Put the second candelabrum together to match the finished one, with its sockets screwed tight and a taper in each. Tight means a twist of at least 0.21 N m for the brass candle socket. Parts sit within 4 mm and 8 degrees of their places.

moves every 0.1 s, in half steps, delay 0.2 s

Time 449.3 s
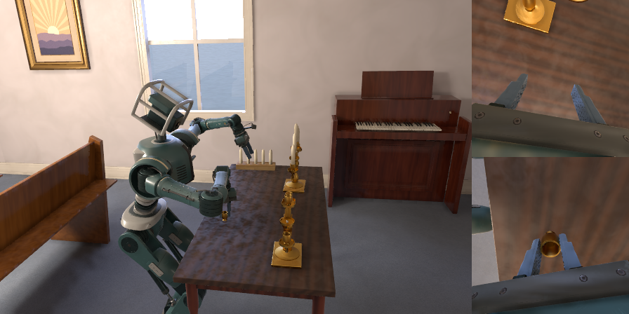C520 R486705626500600500597500526030e471652553 L518675737541591492482500402073e440644788

R546442427499476501500
R548444429499476501500
R548444429499474501500
R546442427500474500500
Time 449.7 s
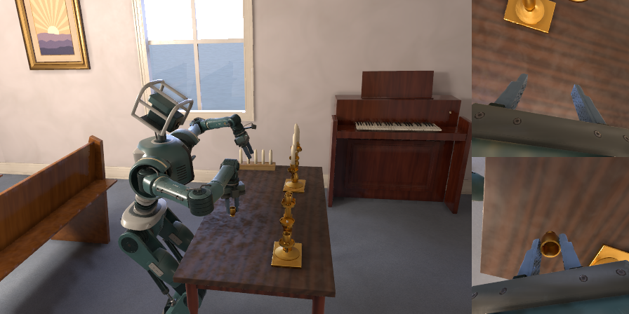C520 R495694612500600500591500541030e464646544 L518675737541591492482500402073e440644788

R546442427500474500500
R548444429500474500500
R552448430499476501500e489468494
R556454429497476500500e492458500
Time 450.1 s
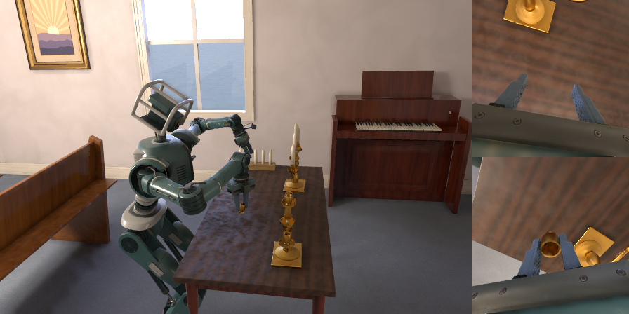C520 R506680594500600501580500561030e458642540 L518675737541591492482500402073e440644788

R562458429499474499500e500470506
R566466430500474500500e510476513
R572474433500474500500e518472521
R579482435499474499500e526478530
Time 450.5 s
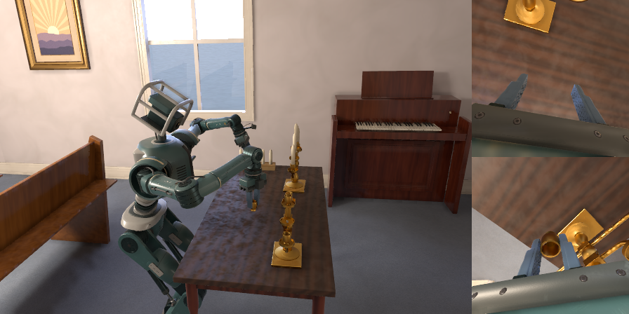C520 R518671580500600501568500573030e458635541 L518674737541591492482500402073e440645788

R582490438499474499500e536488540
R579494440499476499500
R576496446499478499500
R564498457499482499500
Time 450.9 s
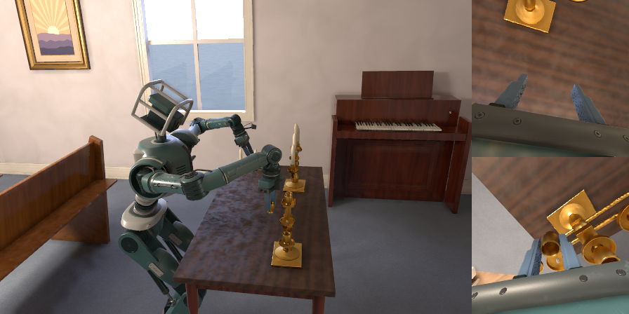C520 R536667564499600501551500586030e466631549 L518675737541591493483500402073e440645788

R544500471499488499500
R526502483499494499500
R511502495
hold
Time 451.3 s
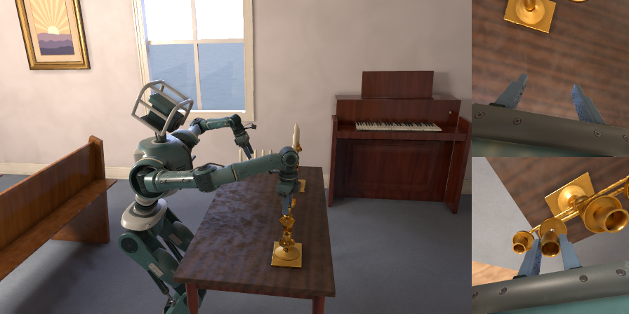C520 R546667556500600501543499590030e474630561 L518675737541591493482500402073e440645788

hold
hold
hold
hold
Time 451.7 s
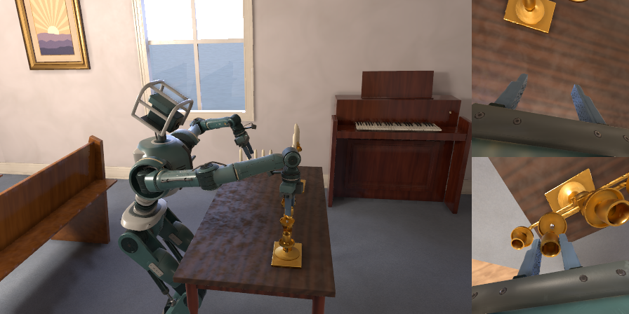C520 R547667556500600500543500590030e474631561 L518675737541591492482500402073e440645788

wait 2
R496506507
R493514513
R493518510
R494518506
R496512504
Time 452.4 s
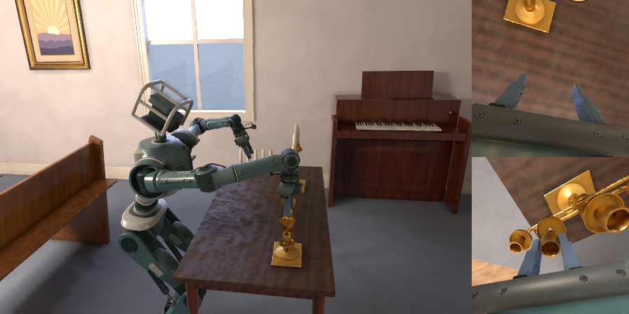C520 R546670558500600500543500590030e473632558 L518675737541591492482500402073e440645788

hold
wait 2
R501500501500498500500
R503500500
R501502499
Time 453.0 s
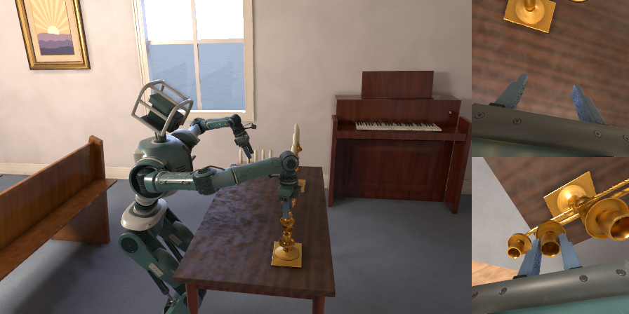C520 R545672559500600500543500590030e472633557 L518675737541591492482500402073e440645788

R500504500
R500506500
R500510500
hold
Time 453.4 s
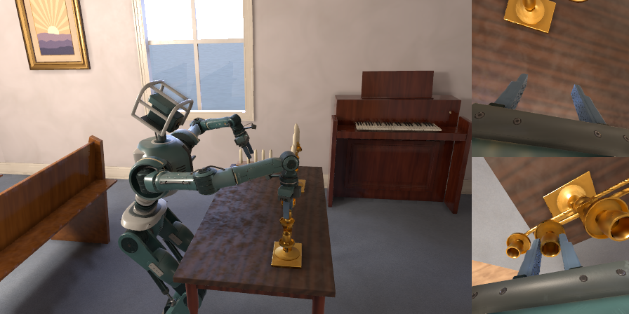C520 R545672559501600500542500591030e472633557 L518674737541591492482500402073e440645788

R500500500
hold
hold
hold
hold
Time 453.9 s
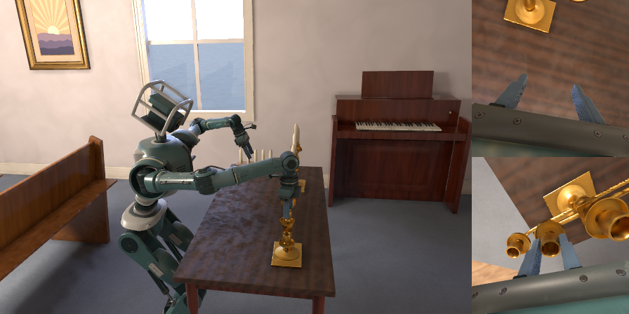C520 R546672559500600500542500591030e472633557 L518675737541591492482500402073e440645788

hold
hold
R500502500
R500506500
hold
hold
R500508500
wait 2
R499508499
hold
R500508503
hold
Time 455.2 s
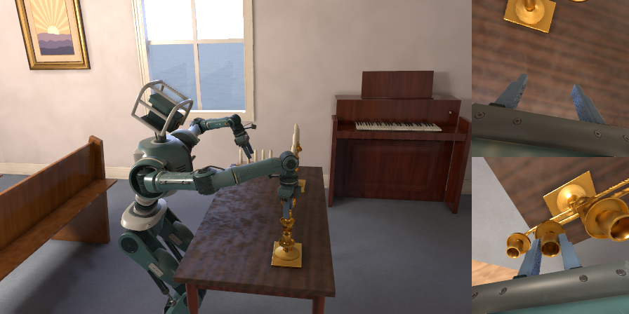C520 R545672559501600500542499591030e472633557 L518675737541591492482500402073e440645788

R501508501
R503508500
hold
hold
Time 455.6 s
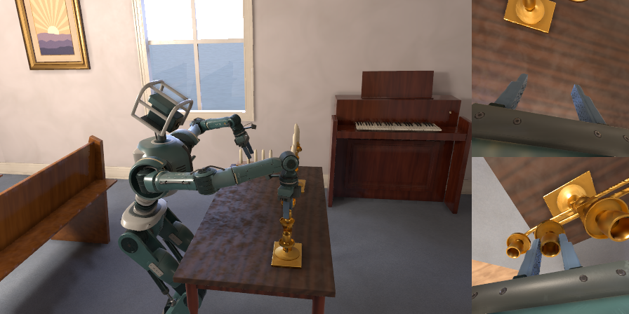C520 R546672559500600500542500591030e472633557 L518674737541591492482500402073e440645788

R503508497
R501508496
R500508497
hold
R499508496
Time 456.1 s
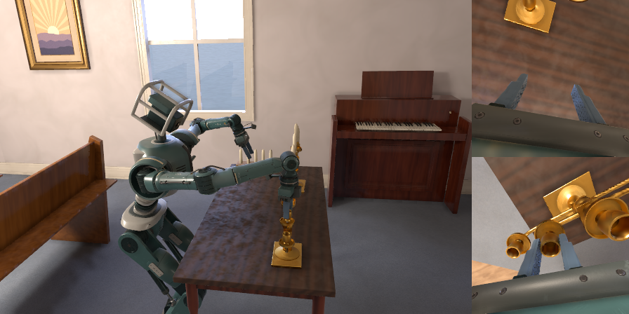C520 R546672559500600500542499591030e472633557 L518675737541591492482500402073e440645788

R496508496
R496508499
hold
hold
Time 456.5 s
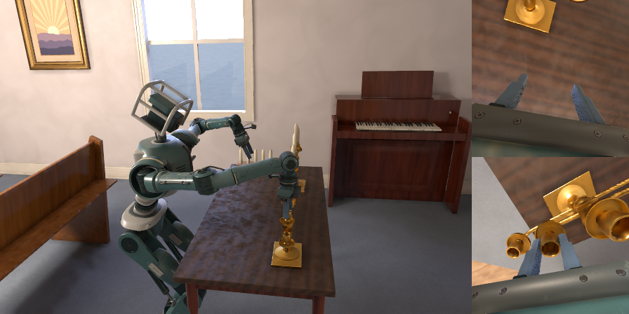C520 R545673558500600500542499591030e472634556 L518675737541591492482500402073e440645788

R499502499
R500504500
R500506500500500500500
R500508500
R500510500
hold
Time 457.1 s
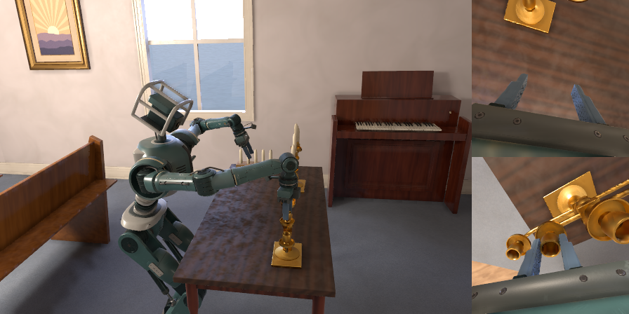C520 R545673558501600501542499591030e472634556 L518674737541591492482500402073e440645788

R501510499501500501500
R501508499
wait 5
R500508497
R499508499
R499508501
R501508501
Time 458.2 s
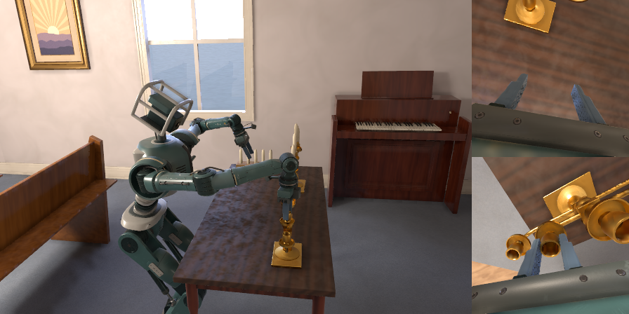C520 R545673558501600501542499591030e472634556 L518675737541591492482500402073e440645788

hold
hold
R503508503
R504508501
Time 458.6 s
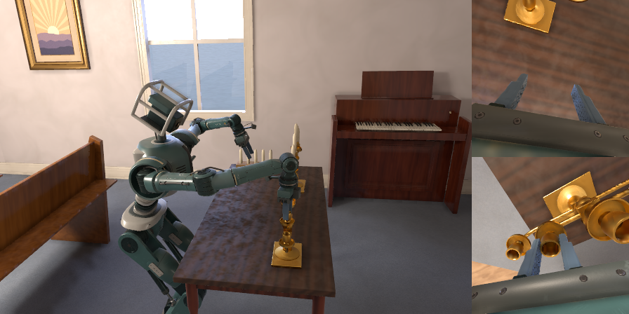C520 R545673558501600501542499591030e472634556 L518674737541591492482500402073e440645788

R504508499
hold
R506508500
R506508497
R504508496
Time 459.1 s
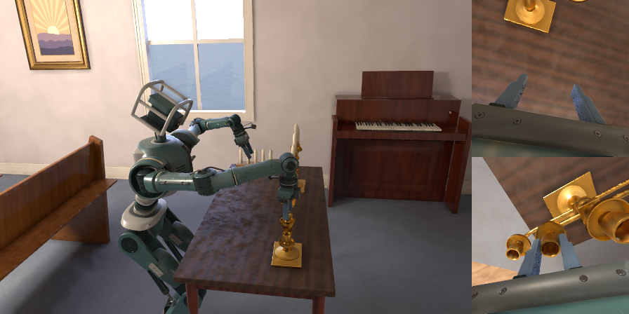C520 R545673558500600501542499591030e472634556 L517674737541591492482500402073e440645788

R503508494
R501510496
hold
R500508494
R499508496
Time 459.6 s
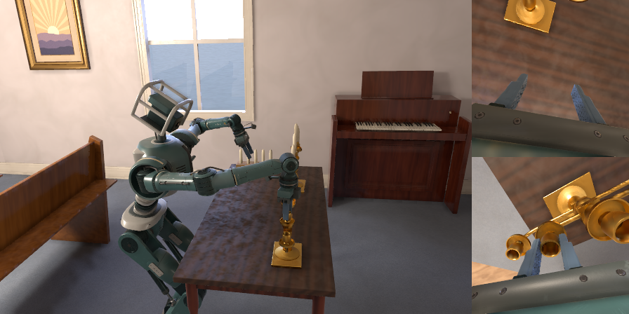C520 R545673558500600501542499591030e472634556 L518674737541591492482500402073e440645788

R497508497
hold
R496508499
R494508500
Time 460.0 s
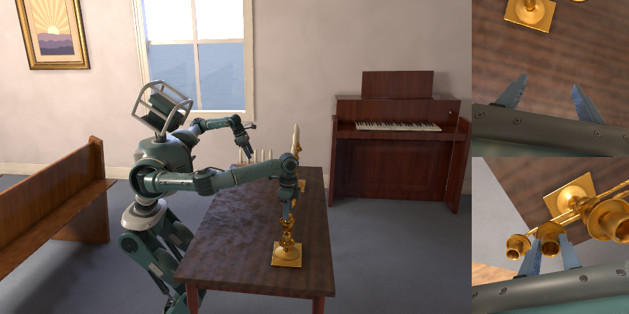C520 R545673558500600501542499591030e472634556 L518675737541591492482500402073e440645788

R494508503
hold
R500498500500500500500
hold
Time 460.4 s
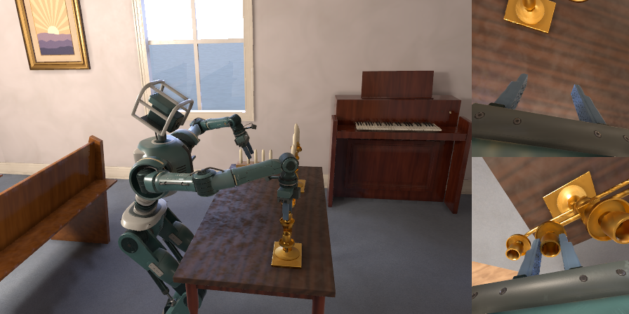C520 R545673558501600501542499591030e471634555 L518675737541591492482500402073e440645788

hold
hold
hold
R499500499500526500500
R499500499500558500500
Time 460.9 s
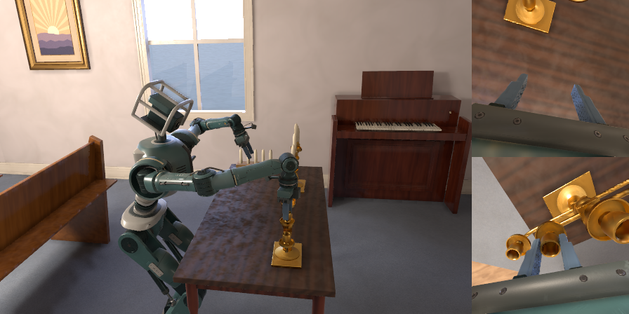C520 R545673558501600501544499590030e471634556 L518674737541591492482500402073e440645788

R499500499500584500500
R500500500500600500500
R499500499500608500500
R499500499500608500500
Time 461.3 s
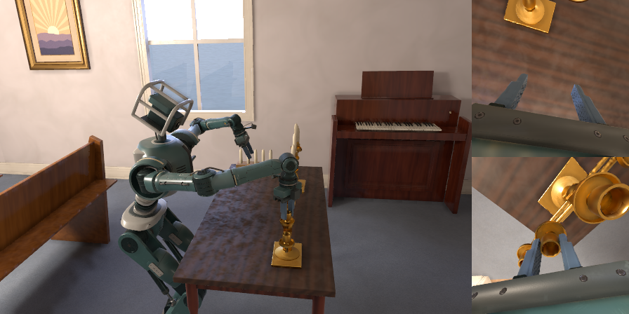C520 R545673558501600501585499552030e471634556 L518675737541591492482500402073e440645788

R499500499500610500500
R499500499500610500500
R499500499500610500500
R499500499500608500500
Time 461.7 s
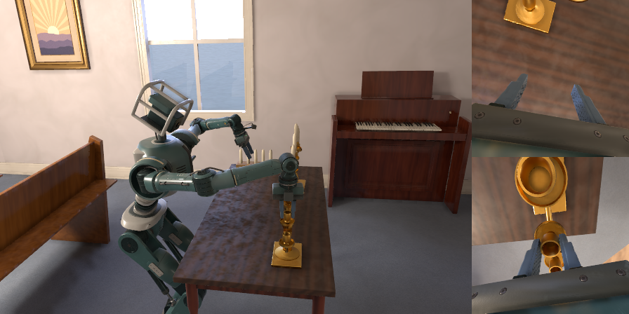C520 R545673558501600501593499463030e471634555 L518675737541591492482500402073e440645788

R499500499500608500500
R497500500500610500500
R497500500500610500500
R497500500500610500500
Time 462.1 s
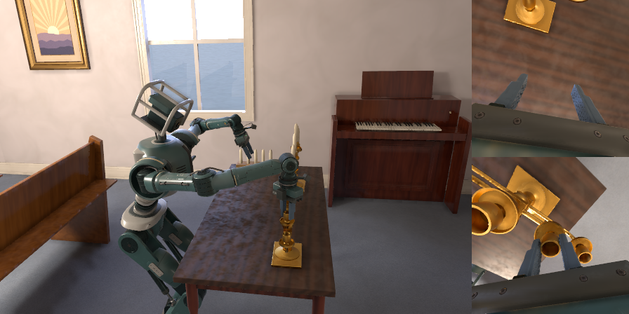C520 R545673558501600501535501406030e471634555 L518675737541591492482500402073e440645788

R497500500500610500500
R497500500500610500500
R497500500500608500500
R497500500500608500500
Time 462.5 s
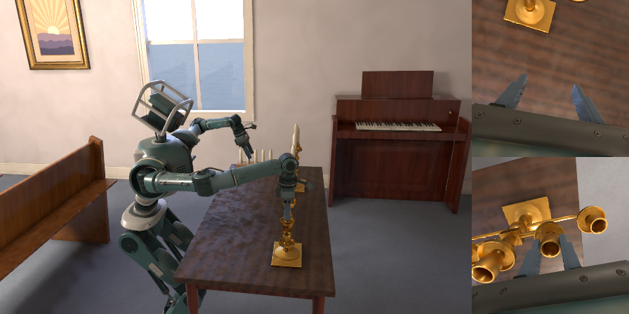C520 R545673558501600501464502407030e471634555 L518675737541591492482500402073e440645788

R497500500500610500500
R497500500500610500500e500492500
R497500500501608501500
R497500500500608500500
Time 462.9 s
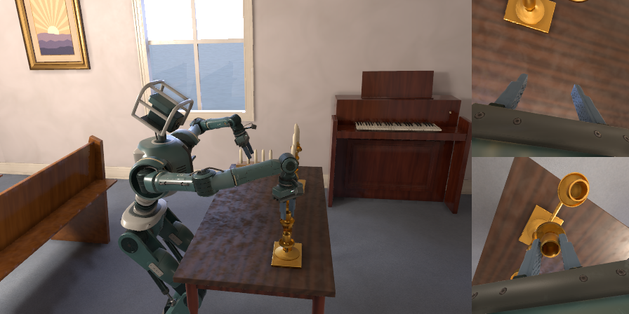C520 R545673558501600501403502474030e471633555 L518675737541591492482500402073e440645788

R497500500500610500500
R499500501501610501500
R499500501500608500500
R499500501500604500500
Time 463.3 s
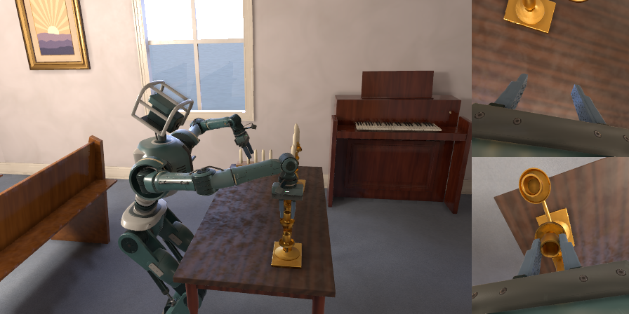C520 R545673558501600501410501545030e471633555 L518675737541591492482500402073e440645788

R497500500500580500500
R499500499500554500500
R500500500500542500500
R500500500500536500500
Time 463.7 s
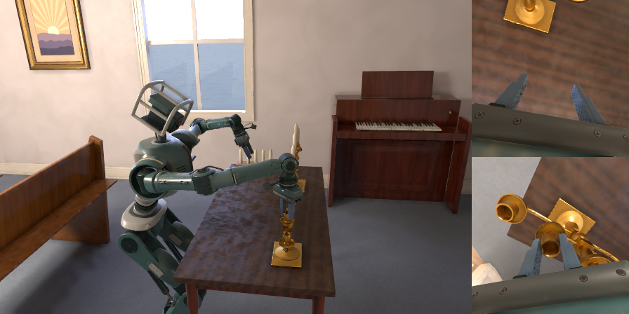C520 R545673558501600501452500588030e471633555 L518675737541591492482500402073e440645788

R500500500500522500500
R499500499500508500500
hold
hold
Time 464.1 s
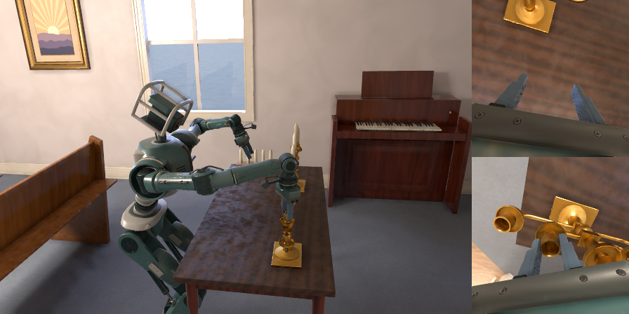C520 R545673558501600501469499595030e471632555 L518675737541591492482500402073e440645788

R500500500500500500510
R501500501500496500500
R501500501500472500500
R501500501500444500500
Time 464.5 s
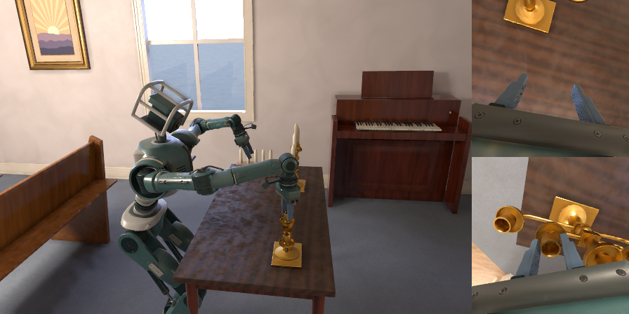C520 R545673558501600501468500595040e471632556 L518674737541591492482500402073e440645788

R500500500500420500500
R500500500500400500500
R500500500500392500500
R500500500500392500500
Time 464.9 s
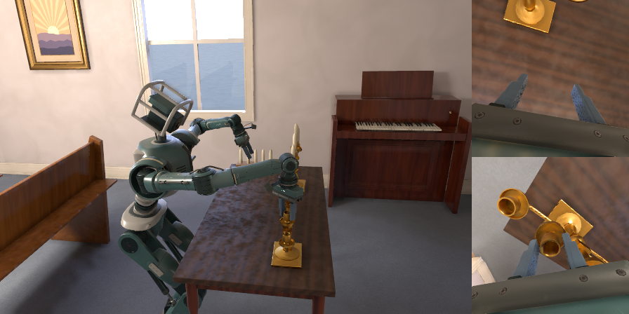C520 R545673558501600501415501553040e471633556 L518675737541591492482500402073e440645788

R500500500500392500500
R500500500500390500500
R500500500500390500500
R500500500500390500500
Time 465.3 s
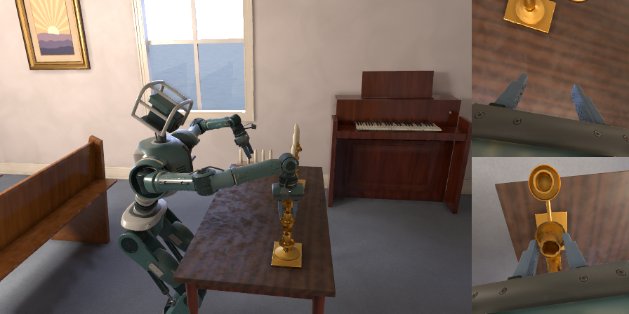C520 R545673559501600501404501473040e471633556 L518675737541591492482500402073e440645788

R500500500500390500500
R500500500500392500500
R500500500500392500500
R500500500500392500500
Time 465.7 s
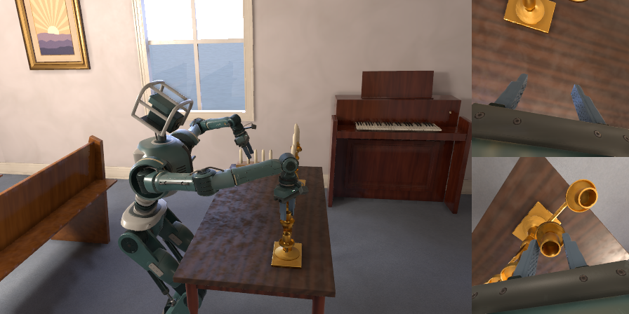C520 R545673558501600501446501416040e471634556 L518675737541591492482500402073e440645788

R500500500500390500500
R500500500500390500500
R500500500500392500500
R500500500500392500500
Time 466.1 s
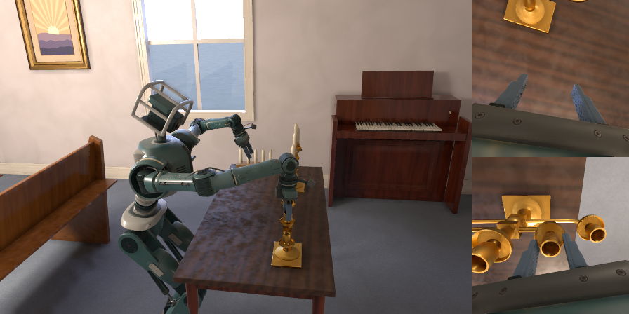C520 R545673558501600501526501403040e472634556 L518675737541591492482500402073e440645788

R501500499500390500500
R501500499500390500500
R500500500500392500500
R499500501500390500500
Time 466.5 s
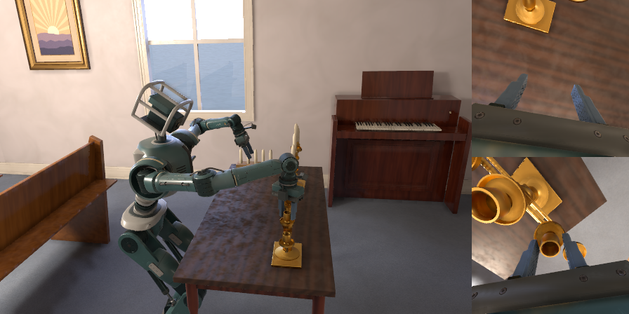C520 R545673558501600501593499463040e472634556 L518675737541591492482500402073e440645788

R500500500501390501500
R500500500501396501500
R500500500500414500500
R500500500500434500500
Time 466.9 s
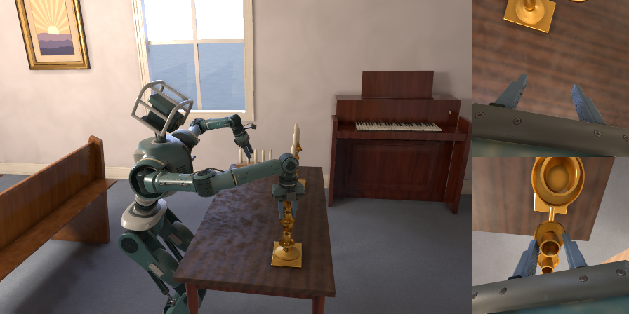C520 R545673558501600501592499540040e472634556 L518675737541591492482500402073e440645788

R500500500500442500500
R501500501500448500500
R500500500500468500500
hold
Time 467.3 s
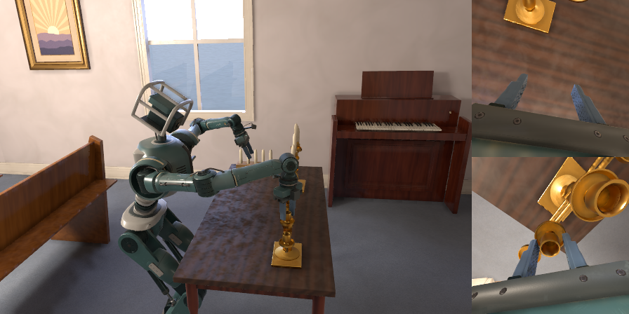C520 R545673558501600501570499572040e472635556 L518675737541591492482500402073e440645788

hold
hold
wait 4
R501500499500500500461
hold
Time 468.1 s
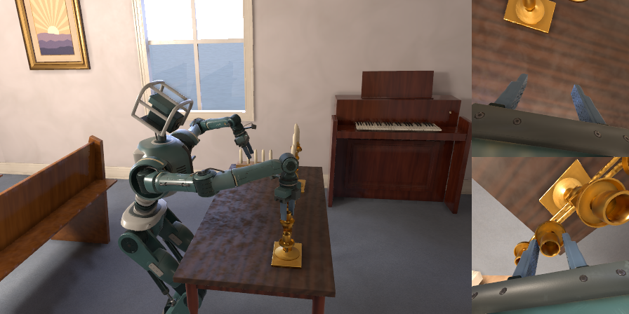C520 R545673558501600501566499575039e472635556 L518675737541591492482500402073e440645788

R500500500
hold
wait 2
R500500500500514500500
R500500500500540500500
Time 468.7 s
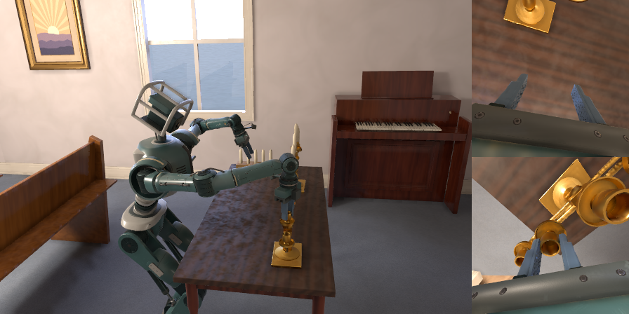C520 R545673558501600501566499575030e472635556 L518675737541591492482500402073e440645788

R500500500500568500500
R499500501500592500500
R500500500500606500500e496490499
R500500500500608500500
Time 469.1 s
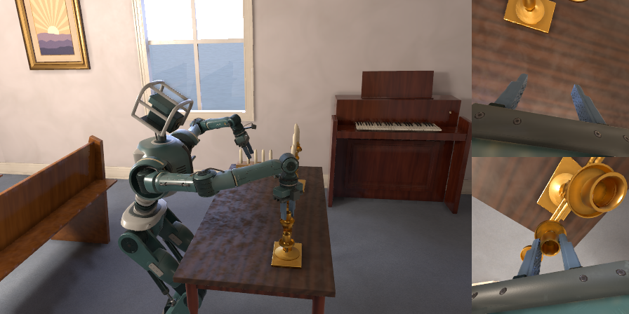C520 R545673558501600501594499535030e472635556 L518675737541591492482500402073e440645788

R501500501500610500500
R501500501500610500500
R501500501500610500500
R501500501500610500500
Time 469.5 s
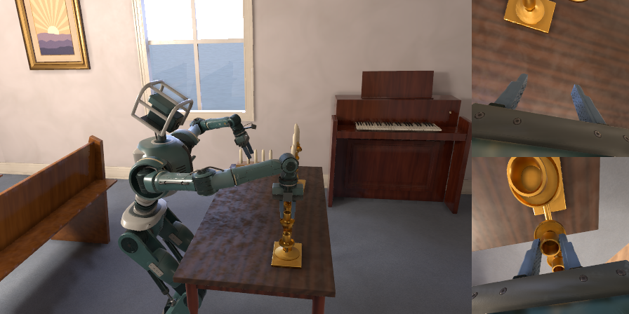C520 R545673558501600501593500464030e471633556 L518674737541591492482500402073e440645788

R503500500500608500500
R503500500500608500500
R503500500500610500500
R503500500500610500500
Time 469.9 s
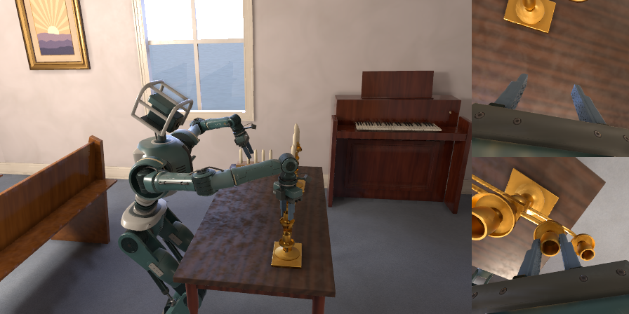C520 R545673558501600501537501407030e471633555 L518674737541591492482500402073e440645788

R504500499500610500500
R504500499500610500500
R503500497500610500500
R503500497500610500500
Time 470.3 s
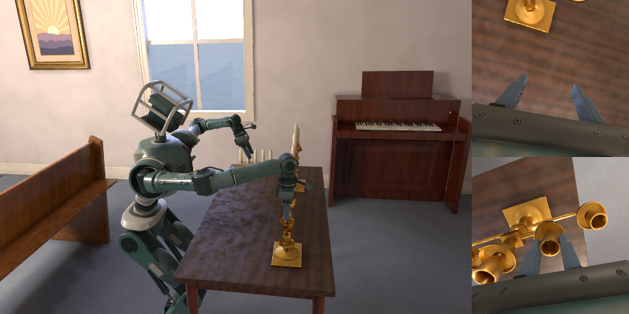C520 R545673559501600501456502410030e471633555 L518674737541591492482500402073e440645788

R503500497500610500500
R503500497500610500500
R501500496500610500500
R501500496500610500500
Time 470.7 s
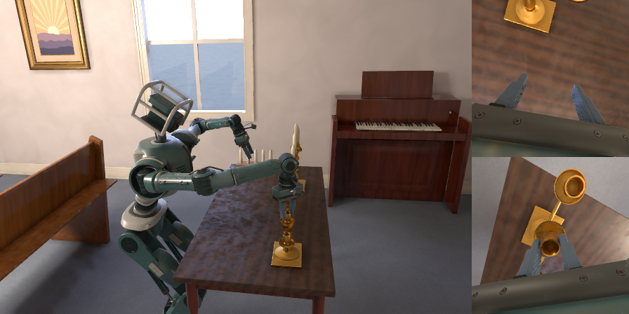C520 R545673559501600501402502482030e471633555 L518675737541591492482500402073e440645788

R501500496500610500500
R501500496500610500500
R500500497500598500500
R500500497500576500500
